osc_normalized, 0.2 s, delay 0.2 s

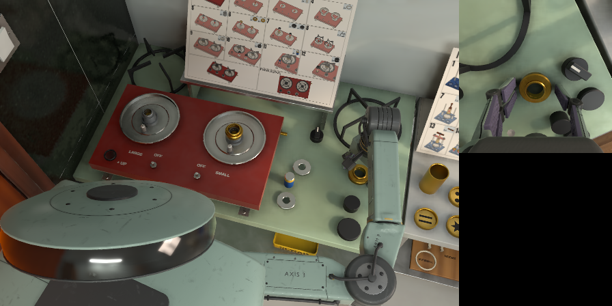R 682 -273 780, -1 0 -100, -50 -86 0, 72. Base. Camera 32 -237 1918, 43 24 -87, 41 -91 -5

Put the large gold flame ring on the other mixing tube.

[0.000, 0.000, 0.000, -0.002, -0.015, 0.014, 0.47, 0.000, 0.000, 0.000]
